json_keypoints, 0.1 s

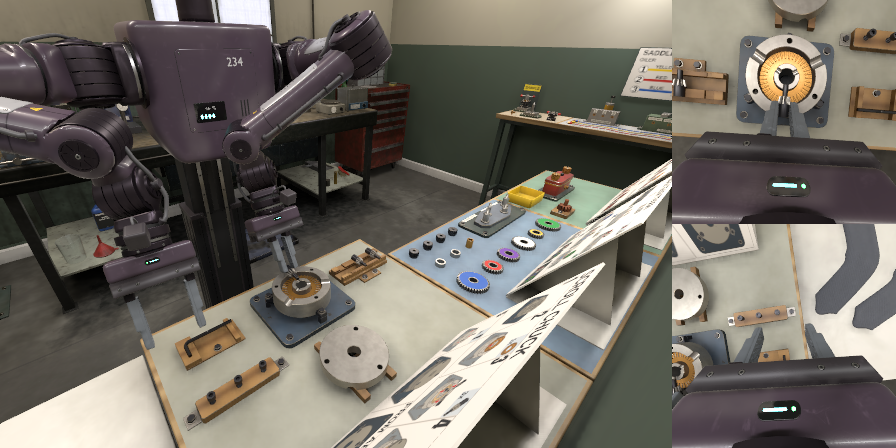R 450 -250 1002, 47 -3 -88, -7 -100 0, 60. L 350 3 942, 46 1 -89, 0 -100 -1, 15. Base. Camera 859 -283 1375, -67 55 -49, 63 77 1
{"right": {"points": [393.9, -246.2, 1108.0, 452.8, -210.2, 1002.0, 447.5, -290.0, 1002.1]}, "left": {"points": [294.3, 2.2, 1048.4, 349.7, -14.4, 941.7, 349.5, 20.6, 942.0]}, "base": [0.0, 0.0, 0.000]}

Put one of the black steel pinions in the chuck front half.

{"right": {"points": [393.9, -246.0, 1108.0, 452.8, -210.0, 1002.1, 447.4, -289.8, 1002.1]}, "left": {"points": [294.2, 1.9, 1043.8, 349.6, -20.2, 937.1, 349.4, 25.8, 937.4]}, "base": [-0.1, 0.0, 0.000]}
